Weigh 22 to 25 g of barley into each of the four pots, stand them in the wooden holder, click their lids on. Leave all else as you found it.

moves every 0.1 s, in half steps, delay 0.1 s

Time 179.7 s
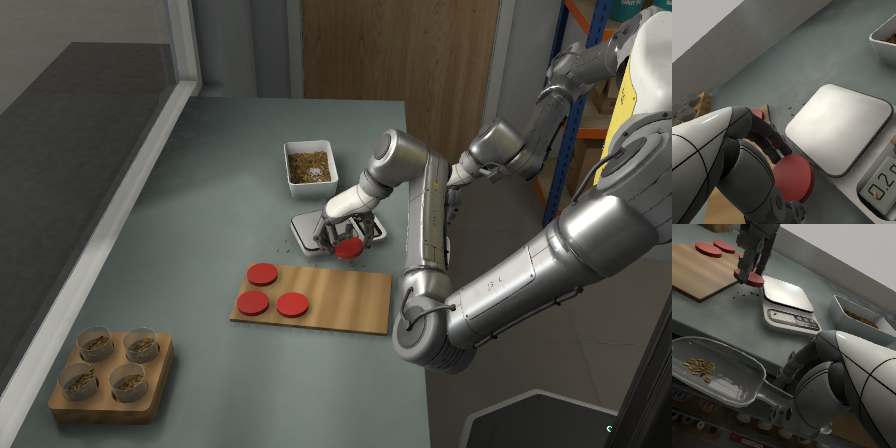C538 R555716528498599484401500517014t516535634i526566635m507566635r489547560e640657598 L506703499510599501599490505055t513486634i526415636m507415636r489456567e539683418

R501498498t493523491
Rt493523491
Rt493523492
Rt493523492
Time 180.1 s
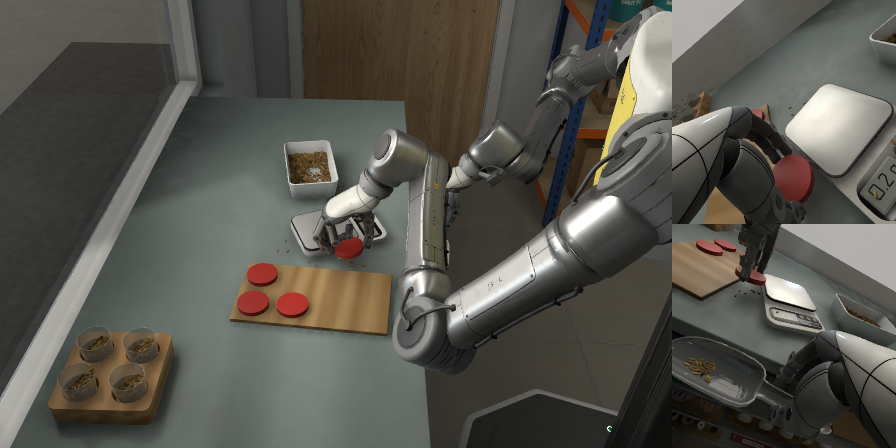C538 R555717528498599484401500517014t516535634i526566635m507566635r489547560e640657597 L506703499510599501599490505055t513486634i526415636m507415636r489456567e539683418

R500498496t493523492
R500500496t493523492 L500500496
Rt493523492
Rt493523491
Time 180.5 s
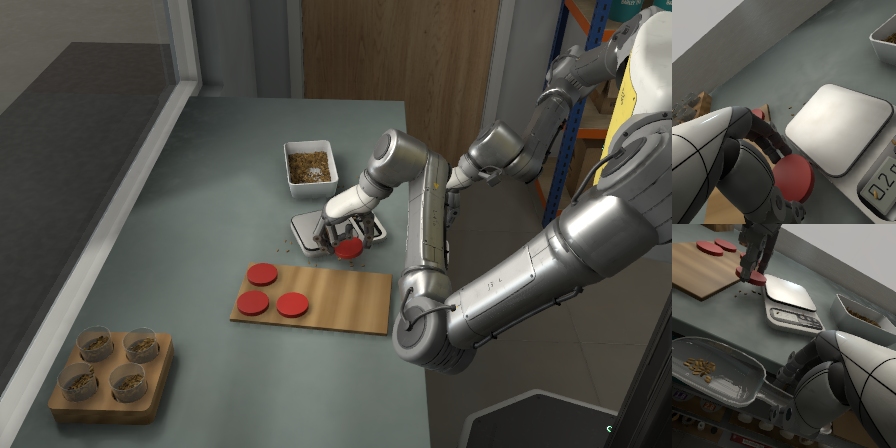C538 R554717527498599484401500517014t516535634i526566635m507566635r489547560e640658597 L506703498510599501599490505055t513486634i526415636m507415636r489456567e539683418

Rt493523491
Rt493523491
R499498497500502500500t493523492 L503506499
R496498499t493523492 L505520498
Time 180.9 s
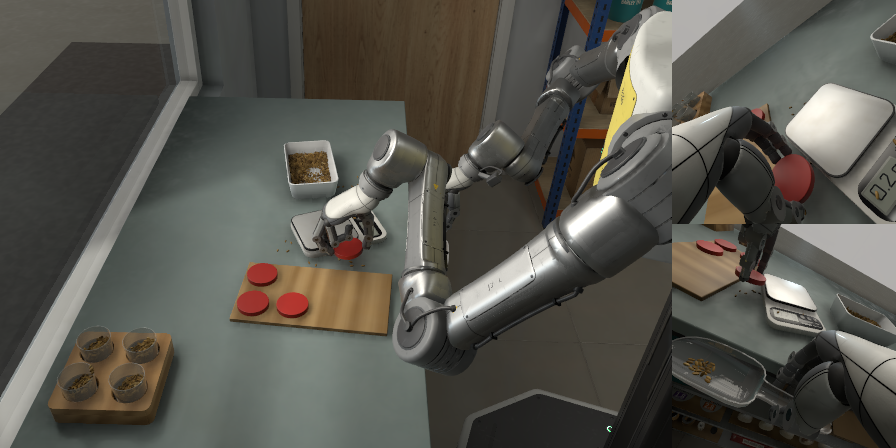C538 R554717528498599484401500517014t516535634i526566635m507566635r489547560e640658597 L506703498510599501599490505055t513486634i526415636m507415636r489456567e539683418

R496498499t493523492 L505528498503498499500
Rt493523492 L503526497
R499496497t493523491 L507520498
Rt493523491i498489496 L512514498
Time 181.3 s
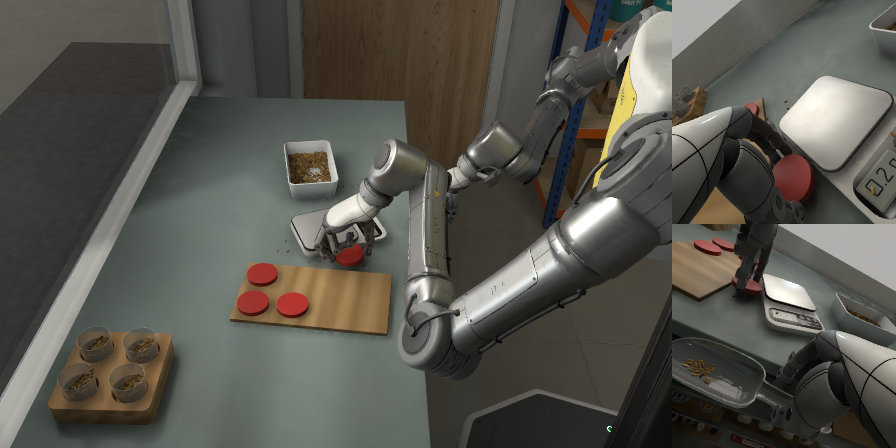C538 R554717528498599484402501518015t516535634i526566635m507566635r489547560e639658597 L507709499511599502599489506055t513486634i526415636m507415636r489456567e541685417

R501498498t493523491 L517506500500502500500
Rt493523491 L522502500500506500500
Rt493523492 L527500502502512501500e499500491
Rt493523492 L533498502502520501500
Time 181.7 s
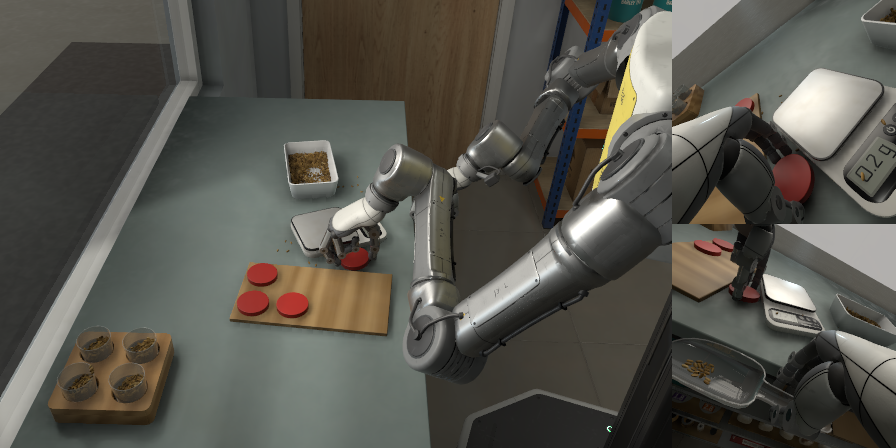C538 R554717528498599484402500517014t516535634i526566635m507566635r489547560e639658597 L510711499511599501599489504055t513486634i526415636m507415636r489456567e543687416

Rt493523492 L536498501502526501500
Rt493523491 L538500502504528500500
Rt493523491 L540500503504530500500
Rt493523492 L540498501504532500500
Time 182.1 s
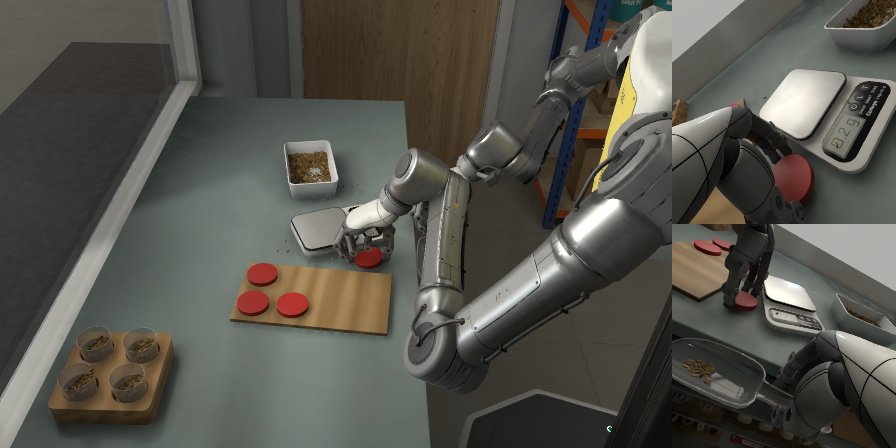C538 R554717528498599484402500517015t516535634i526566635m507566635r489547560e639658597 L518711500510599501598490486055t513486634i526415636m507415636r489456567e543687412

Rt493523492 L540498501504534500500
Rt493523492 L538498502504534500500e487494473
Rt493523491 L540498503504534500500e486492475
Rt493523491 L540498503503534499500
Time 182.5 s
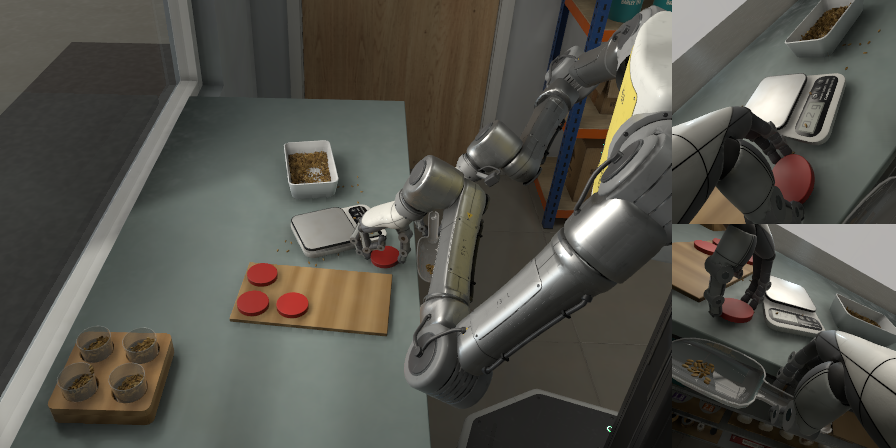C538 R554717528498599484402500517015t516535634i526566635m507566635r489547560e639658597 L526711501510599502592491461055t513486634i526415636m507415636r489456567e542687406

Rt493523491 L540498503504532500500
Rt493523492 L540498503504532500500
Rt493523492 L540498501504532500500
Rt493523492 L540500501504532500500
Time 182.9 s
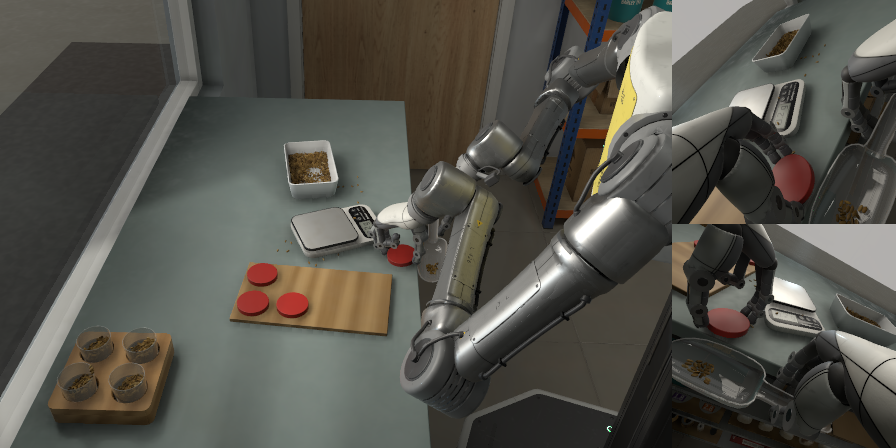C538 R554717528498599484402500517014t516535634i526566635m507566635r489547560e639658597 L535711502510599501579493440055t513486634i526415636m507415636r489456567e540686402

Rt493523492 L538498502503528499500
Rt493523491 L535498503503522499500
Rt493523491 L529498503503516499500
Rt493523491 L525498501503512499500
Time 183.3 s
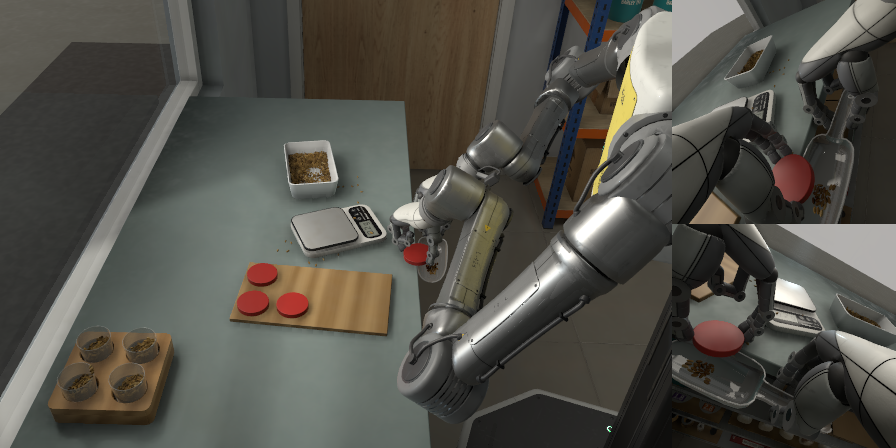C538 R554717528498599484402500517015t516535634i526566635m507566635r489547560e639658597 L543711503510599501565494424055t513486634i526415636m507415636r489456567e539685399

Rt493523492 L526498500503508499500
Rt493523492 L526498500501506498500e499500504
Rt493523492 L522494500501504496500e496496505
Rt493523492 L514486501500502494500e496496505
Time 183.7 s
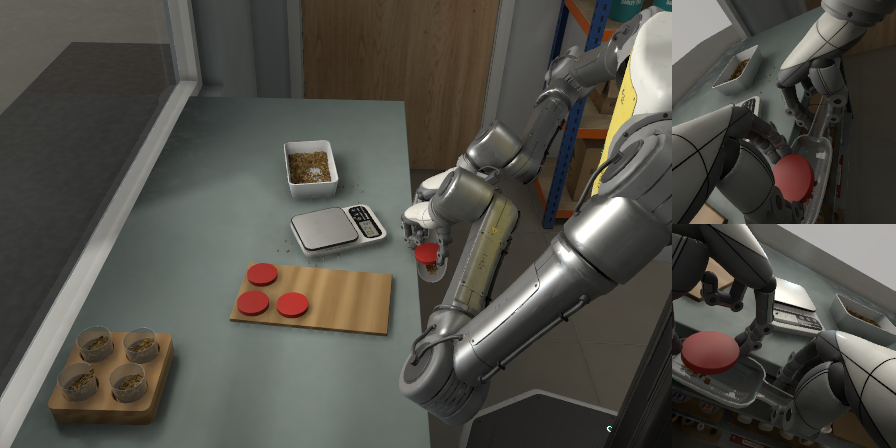C538 R554717528498599484402500517015t516535634i526566635m507566635r489547560e639658597 L548711503511599502560495420055t513486634i526415636m507415636r489456567e540685399

Rt493523491 L509480499501502492500
Rt493523491 L505474498501504496500
Rt493523491 L501472498502506501500
Rt493523492 L497472497500508506500
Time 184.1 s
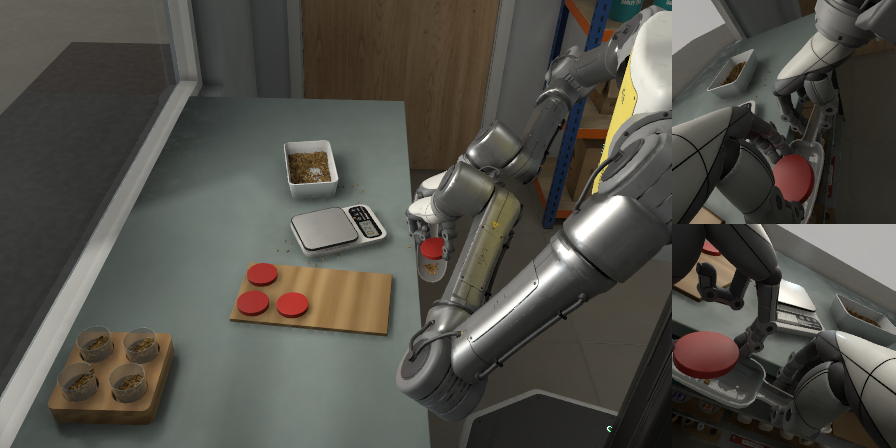C538 R554717528498599484402500517014t516535634i526566635m507566635r489547560e639658597 L551707504515599502558493418055t513486634i526415636m507415636r489456567e538684400

Rt493523492 L497478497499506508500
Rt493523492m500490495
Rt493523491
Rt493523492
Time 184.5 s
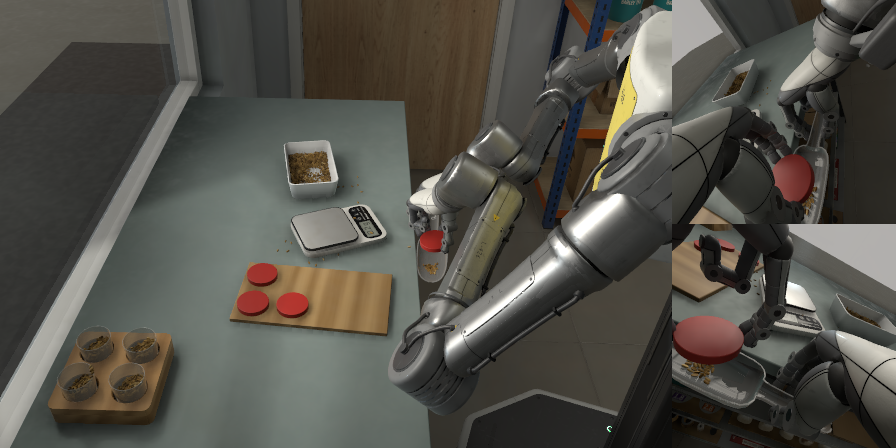C538 R554717528498599484402500517015t516535634i526566635m507566635r489547560e639658597 L550703504511599501554495416055t513486634i526415636m507415636r489456567e536682401

Rt493523492m499491496
R503498503t493523492 L495502502
R504498512t493523492 L484506513500502500500
R504498523t493523492 L474512522499504502500
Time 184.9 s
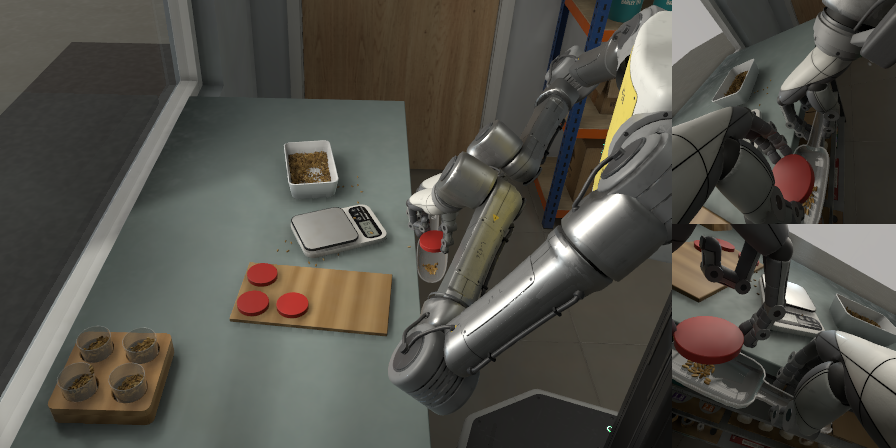C538 R554717528498599484402500517014t516535634i526566635m507565634r489547560e639657597 L549703504511599501555495416055t513486634i526415636m507415636r489456567e536682401

R502498527t493523492 L467518530499506502500
R502498527t493523492 L470520527500506500500
R502498522t493523492 L481522514
R502498516t493523492e502480512 L495520502
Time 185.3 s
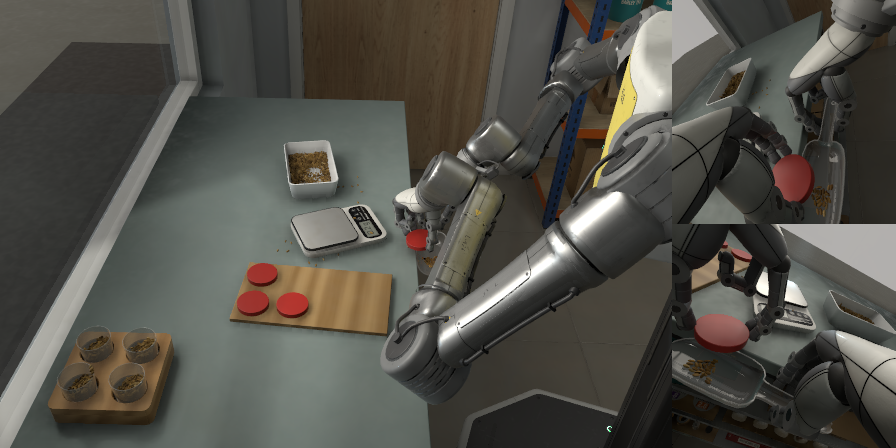C538 R554717534498599484402500517014t516535634i526566635m507565634r489547560e642653599 L543707510511599500551494414055t513486634i526415636m507415636r489456567e533680405

Rt493523491 L508514497
R500498500t493523491 L516510498499500502500
Rt493523491 L520504497
Rt493523492 L523500496500500500500
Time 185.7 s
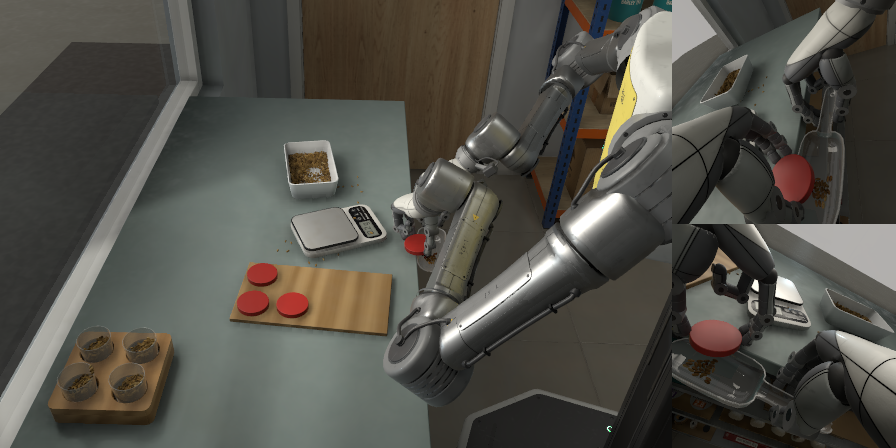C538 R554717536498599484402500518014t516535634i526566635m507566634r489547560e643651601 L544711510510599500551494414055t513486634i526415636m507415636r489456567e535681404

Rt493523492 L525498497
Rt493523492 L525494497501500498500e502502505
Rt493523492 L520490497500500496500
Rt493523492 L514484497498500493500
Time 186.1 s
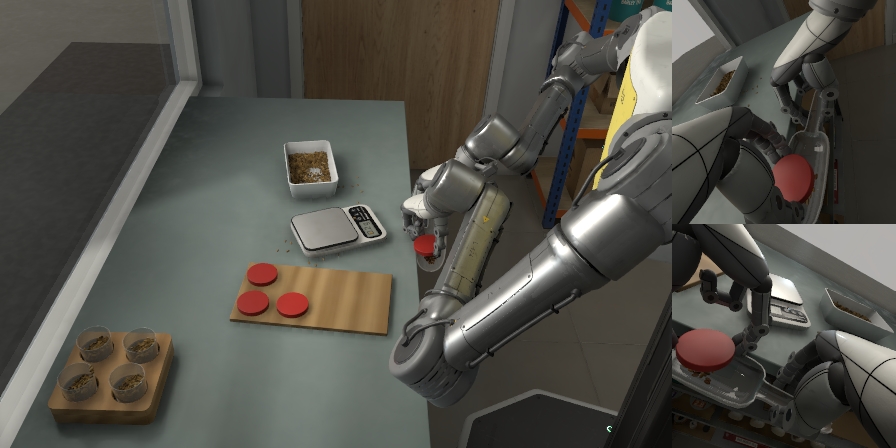C538 R554717536498599484402500518014t516535634i526566635m507565634r489547560e643651601 L549711510511599500551494414055t513486634i526415636m507415636r489456567e536683405

Rt493523492 L507478498500500489500
R502498505t493523492i499490497 L502478501501502492500
R506498517t493523491 L493480502500504500500
R509498538t493523491 L483476504502508507500
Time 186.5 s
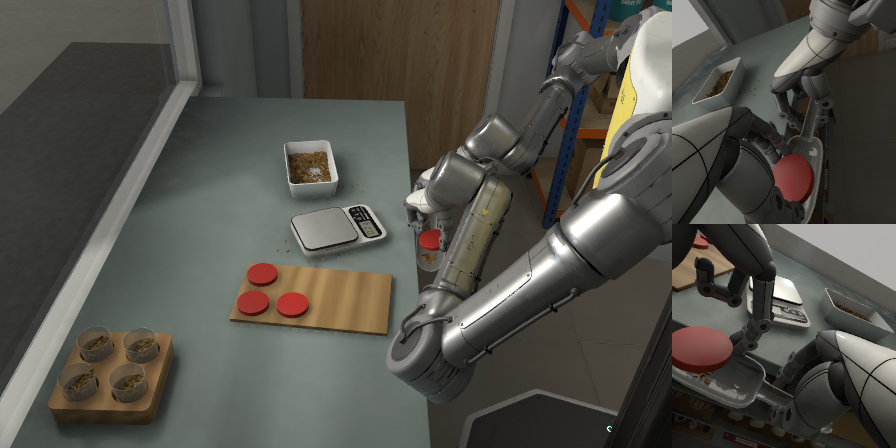C538 R554717537498599484402500518014t516535634i526566635m507566634r489547560e643650601 L551707510517599499550491414055t513486634i526415636m507415636r489456567e535682406

R512498561t493523492 L476466508502512512500
R511498580t493522492m499490496 L464464520504514512500
R510498590t493522492 L454470540504516512500
R507498595t493523492 L447480552505516509500
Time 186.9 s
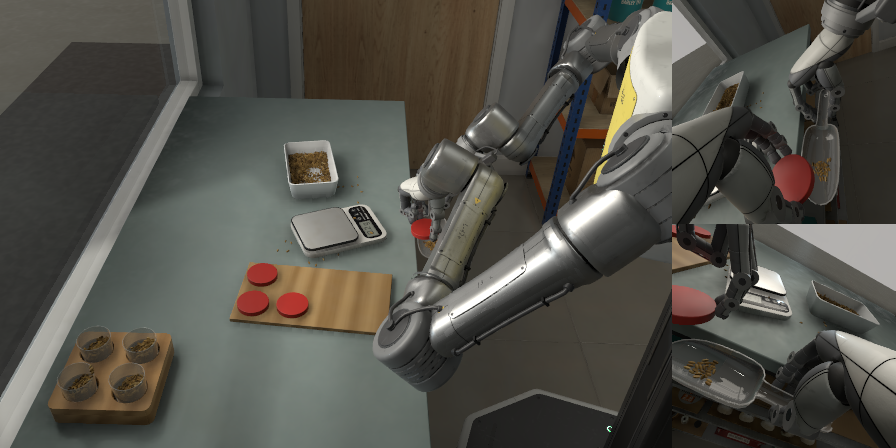C538 R556717549498599484402501518014t516535634i527566635m507566634r489547560e650641604 L545701513509600500544496410055t513486634i526415636m507415636r489456567e530677409

R506500599t493523492e519434516 L446488560506516507500
R507498597500500500500t493522492 L447494563507514505500
R507496597t493523492 L446494565507514505500
R506496595t493523492i498489496 L445494564507514505500
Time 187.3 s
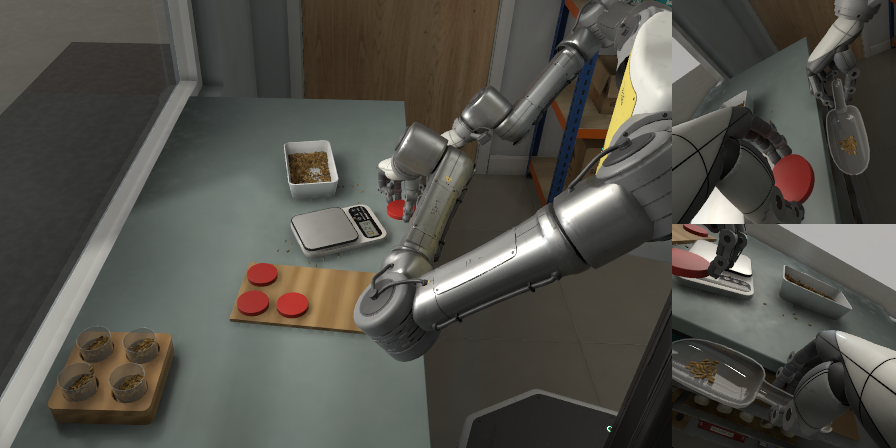C538 R557717571498599484401501517014t516535634i527566635m507566634r489547560e655627608 L533698526504600502533500405055t513486634i526415636m507415636r489456567e523670417

R506498595t493523492 L446494565507514505500e480462544
R506498588t493523492 L447500563507512503500e484464545
R502498576t493523492 L449506564509514504500
R500496560t493523492 L457512560509514504500
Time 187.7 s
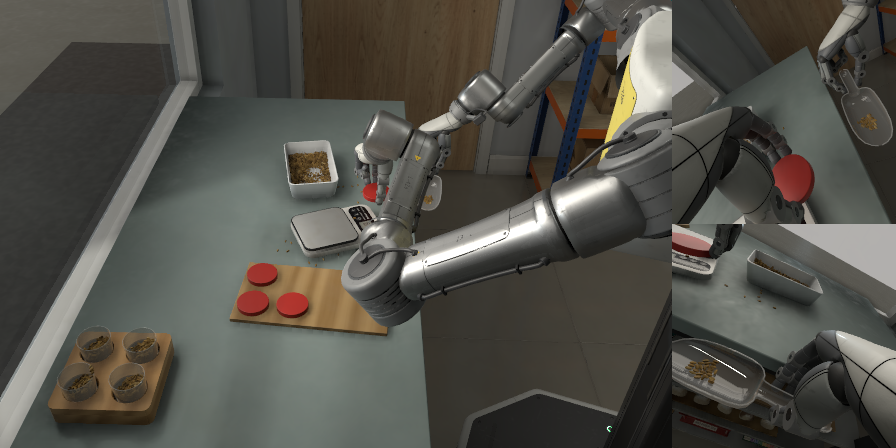C538 R559717592498599484401501517014t516535634i527566635m507566634r489547560e656618609 L521698541502600505522504403055t513486634i526415636m507415636r489456567e519662427

R498496542t493523492 L466520553507510505500
R499496525t493523492 L476522540507508505500
R501498509t493523492 L485516526506506502500
Rt493523492 L492510514
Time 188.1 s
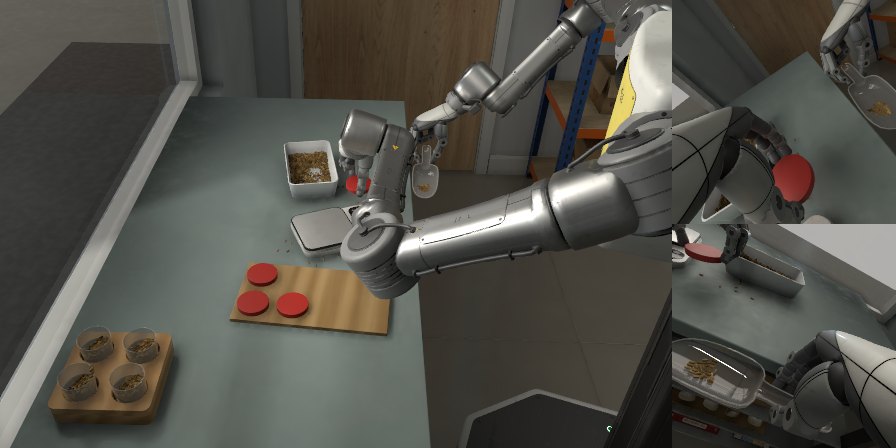C538 R558717602498599484401501517014t516535634i527566635m507566634r489547560e655615610 L513702553500600509513509401055t513486634i526415636m507415636r489456567e519658436

Rt493523492 L499504504
Rt493523492 L501500498502500501500
Rt493523492 L501498496502500501500
Rt493523492
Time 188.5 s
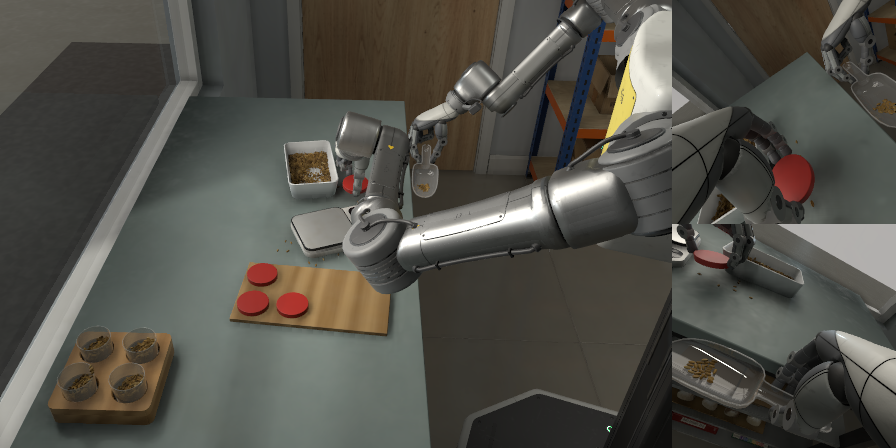C538 R558717602498599484402501517014t516535634i527566635m507566634r489547560e655615610 L512703556500599510512510401055t513486634i526415636m507415636r489456567e520658437

Rt493523492 L501500496501506503500
R497496497500498500500t493523492 L503506497501514503500
Rt493523492 L505508498501524503500
Rt493523492 L505510498500532504500
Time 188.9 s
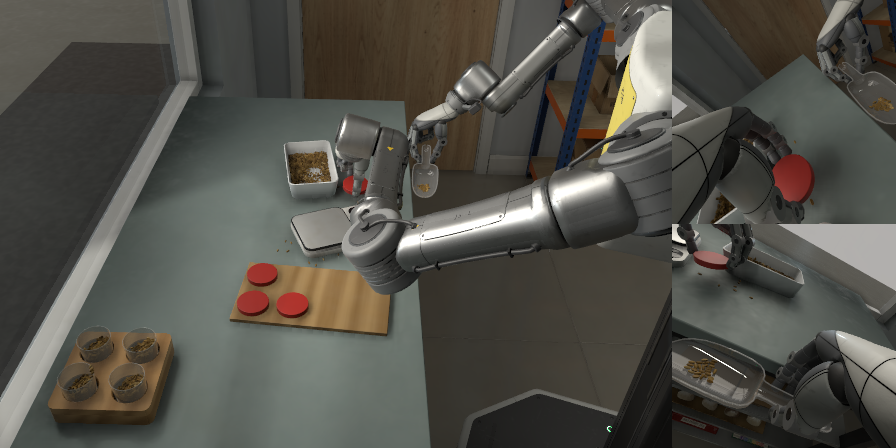C538 R558717602498599484401501517014t516535634i527566635m507566634r489547560e654615610 L512704555499599511509511401055t513486634i526415636m507415636r489456567e519657437

R501498498t493523492 L505512498500534506500
Rt493523491 L506512496500534504500
Rt494523491 L504514495499528502500
Rt494523491 L501514496499518502500
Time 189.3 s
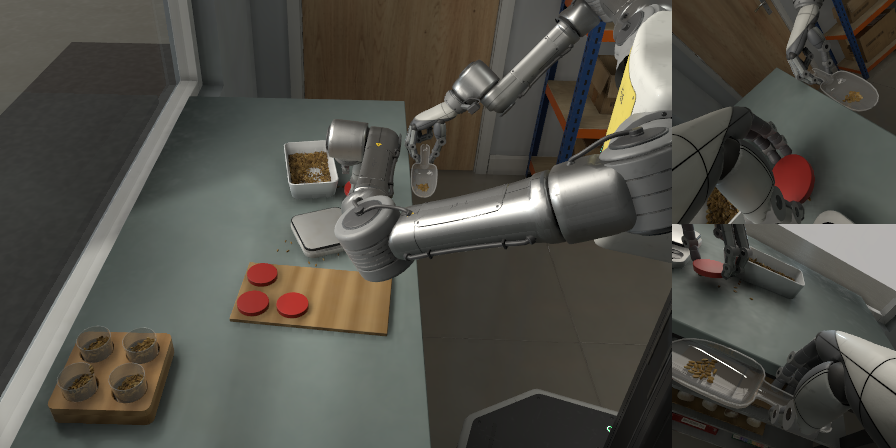C538 R557717602498599484401501516014t516535634i527566635m507566634r489547560e654614610 L513707556498599511482510402055t513486634i526415636m507415636r489456567e516651439

Rt494523492 L502514501
Rt494523492 L500510506500496500500
Rt494523492 L496506516501490498500
Rt494523492 L495502524501484498500
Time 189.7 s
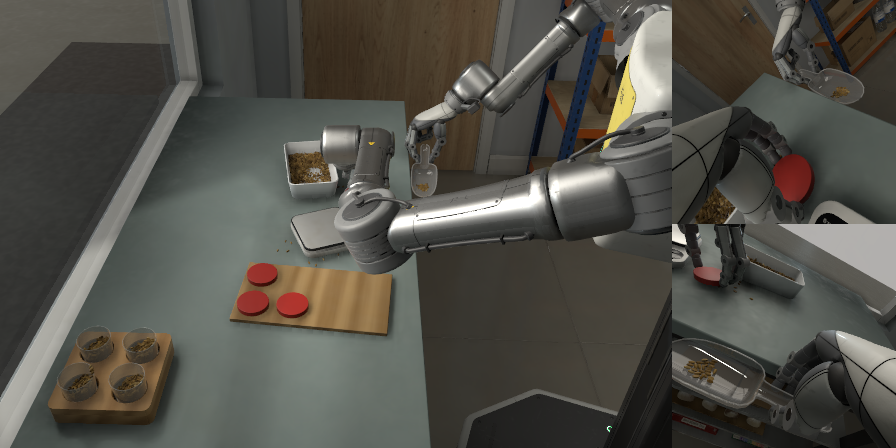C538 R557717602498599484401501516014t516535634i527566635m507566634r489547560e654614610 L513711556498599511475510404055t513486634i526415636m507415636r489456567e517650441

Rt494523492 L493498528501482498500
Rt494523492 L493498529501482498500
Rt494523491 L492498531501480496500
Rt494523491 L495498530500482496500
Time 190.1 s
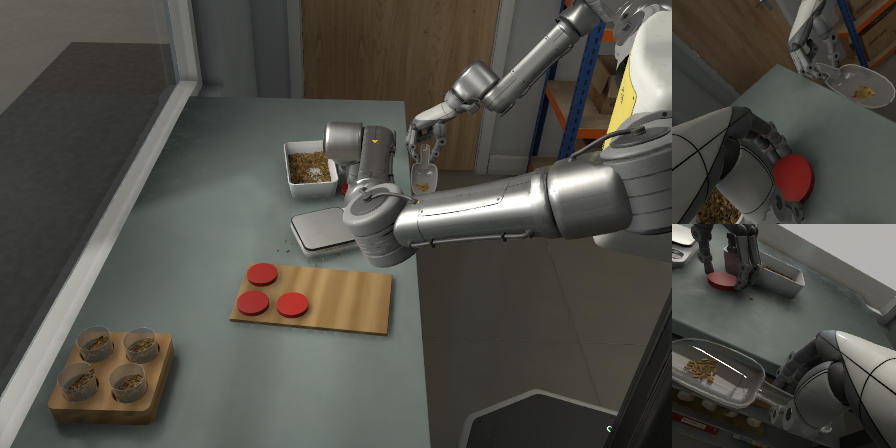C538 R557717602498599484401501516014t516535634i527566635m507566634r489547560e654614610 L511711562499599510488510401055t513486634i526415636m507415636r489456567e520651446

Rt494523492 L499498530498484493500
Rt494523492 L503498529498484493500
Rt494523492 L509498527496484494500
Rt494523492 L512498524494486493500e521484540
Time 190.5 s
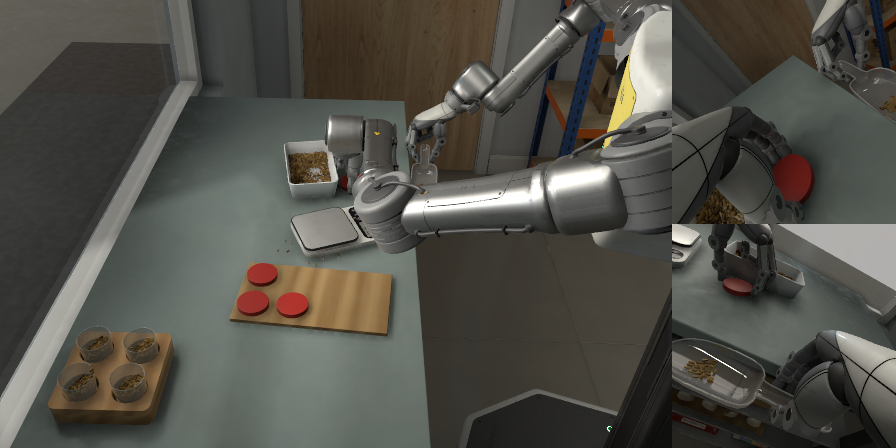C538 R557717602498599484401501516014t516535634i527566635m507566634r489547560e654614610 L510711570503600509501509400055t513486634i526415636m507415636r489456567e525651454

Rt494523492 L518498520494488493500e513474537
Rt494523492 L524496516493488495500e508470533
Rt494523491 L530496512493488497500e508474529
Rt494523491 L531496508494490498500e506478524
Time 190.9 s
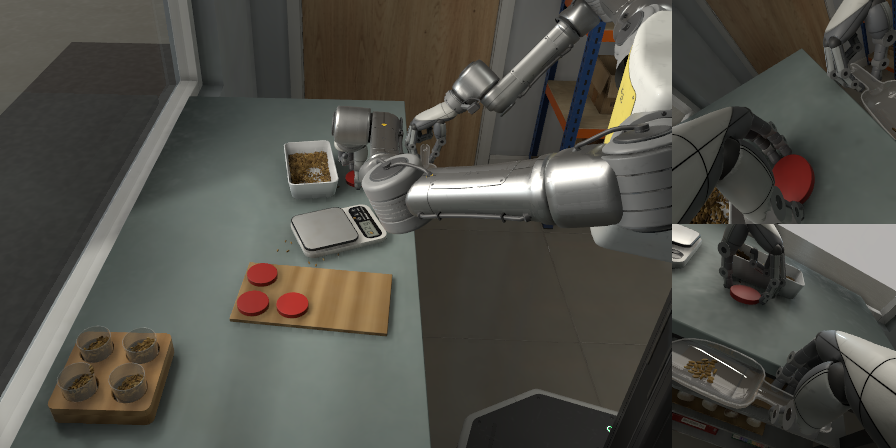C538 R557717602498599484401501516014t516535634i527566635m507566634r489547560e654614610 L514711575508600504511503401055t513486634i526415636m507415636r489456567e527646462

Rt494523492 L535496505496490499500e502480516
Rt494523492 L540496501498490499500e498484510
Rt494523492 L543496500498490499500e499486508
Rt494523492 L544498498499490497500e499488508
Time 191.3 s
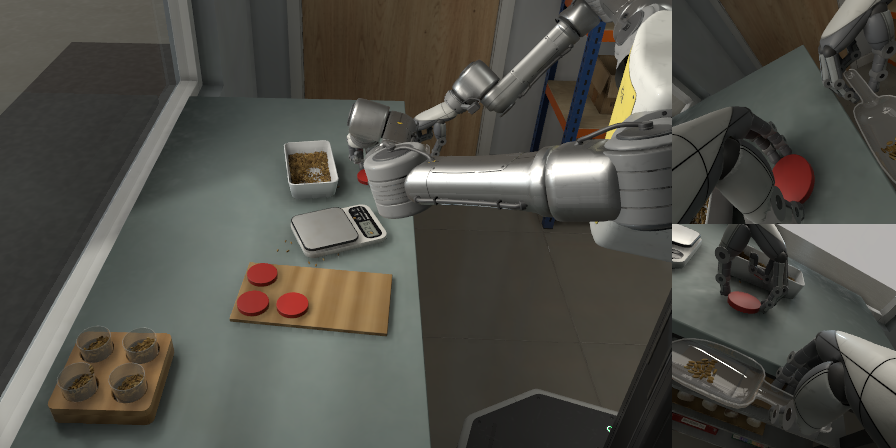C538 R557717602498599484401501516014t516535634i527566635m507566634r489547560e654614610 L522711576509600501519499402055t513486634i526415636m507415636r489456567e527642464

Rt494523492 L546498499501490498500e499484508
Rt494523492 L544496498500490500500e502486512
Rt494523492i497489496 L544498498498490499500e507486516
Rt494523492 L545498501498492499500e508484518
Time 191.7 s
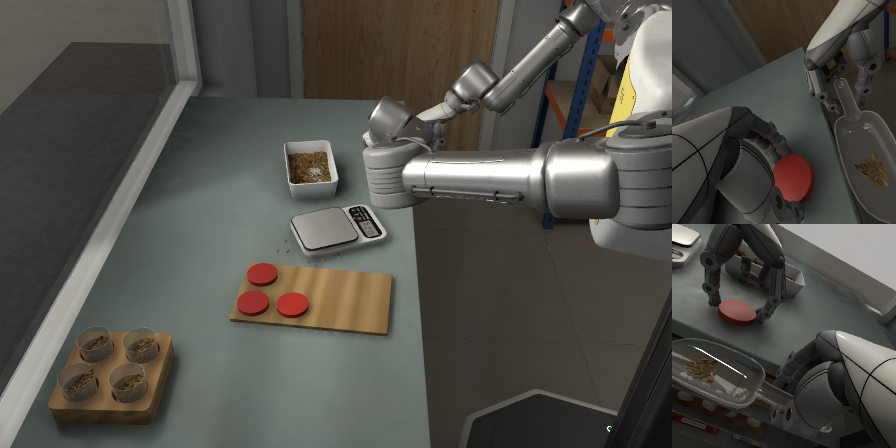C538 R557717602498599484401501516014t516535634i527566635m507566634r489547560e654614610 L531711577509600501527499404055t513486634i526415636m507415636r489456567e526639465

Rt495523492 L543498500498492499500e508482518
Rt495523492i498488496m499491496 L544498498498490499500e510490517
Rt494523492 L544496498498490499500e516500515
Rt494523492 L541498499498490499500e518506514
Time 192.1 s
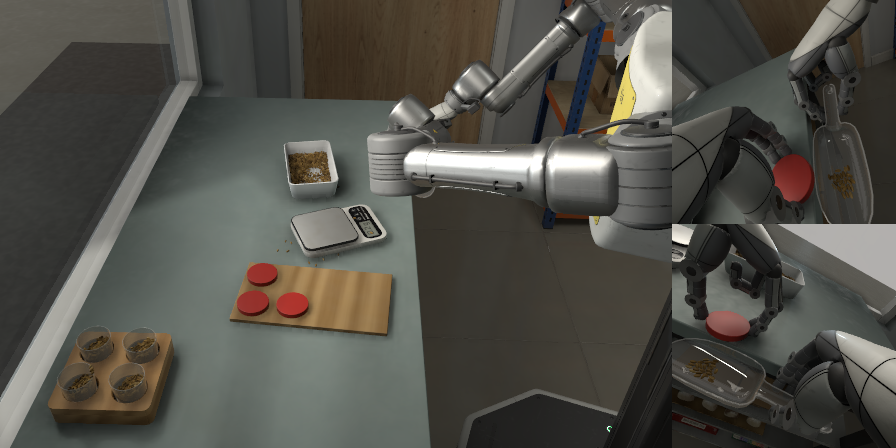C538 R557717602498599484401501516014t516535634i526566635m507566634r489547560e654614610 L540711577510600501534497406055t513486634i526415636m507415636r489456567e527636468

Rt494523492 L537498499500492500500
Rt494523492 L531498497500494500500
Rt494523492 L527498498500494500500
Rt494523492 L524498499500494500500
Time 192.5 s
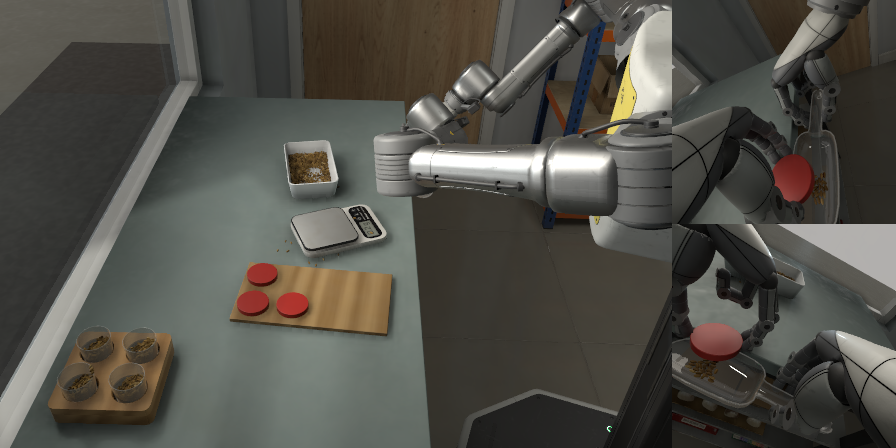C538 R557717602498599484401501516014t516535634i526566635m507566634r489547560e654614610 L548711577510599501540497408055t513486634i526415636m507415636r489456567e529638469

Rt494523491 L527498498
Rt494523491 L527498498500496500500
Rt494523492 L522494498499494497500e509496510
Rt494523492 L516484498498496493500e502484512
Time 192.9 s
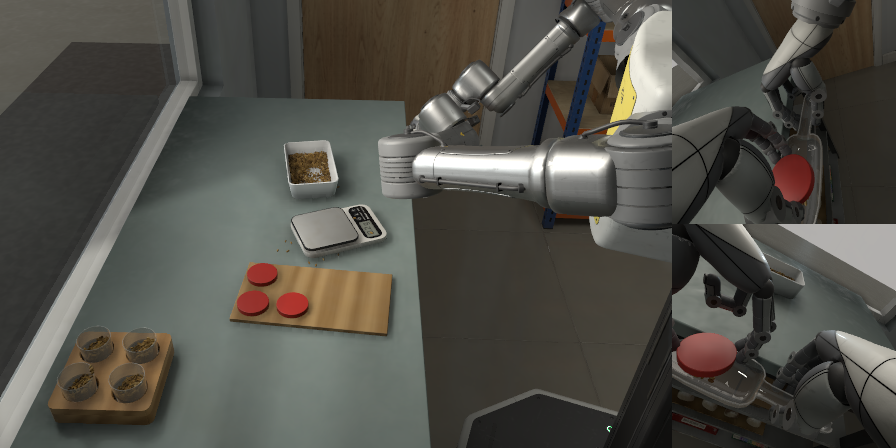C538 R557717602498599484401501516014t516535634i526566635m507566634r489547560e654614610 L553711577510599501543496410055t513486634i526415636m507415636r489456567e532640470

Rt494523492 L509476495498500493500e491468507
Rt494523492 L499472491500500494500e484464502
Rt494523491 L490466483500500500500e479468494
Rt494523491 L477456471501500509500e470466484
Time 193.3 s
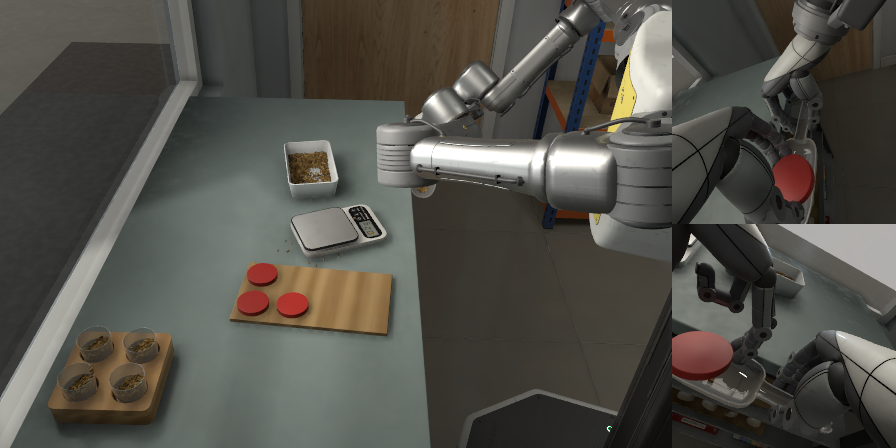C538 R557717602498599484401501516014t516535634i526566635m507566634r489547560e654614610 L555707577515599501545494411055t513486634i526415636m507415636r489456567e529634471

Rt494523491 L473456470500500511500
Rt494523492 L478464474498500510500
Rt494523492 L485476483500500506500
Rt494523492 L495488491
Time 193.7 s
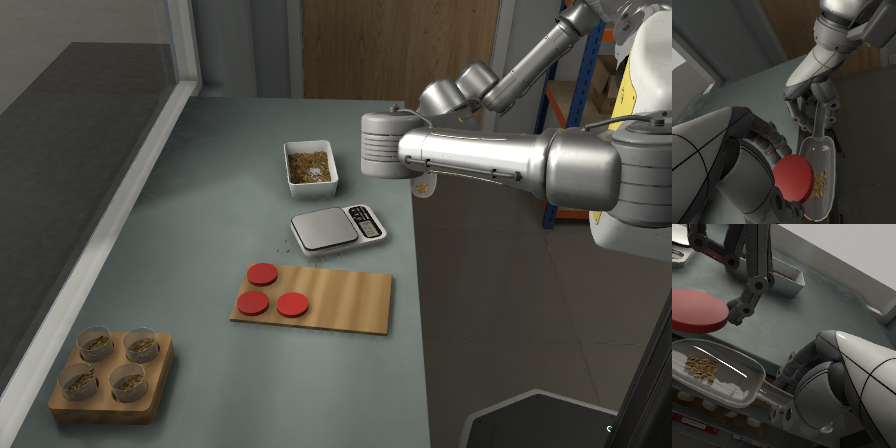C538 R557717602498599484401501516014t516535634i526566635m507566634r489547560e654614610 L550699571508600501545497411055t513486634i526415636m507415636r489456567e523628467

Rt494523492
Rt494523492
Rt494523491
Rt494523491 L497494490499500502500
Rt494523492 L489486479499498504500
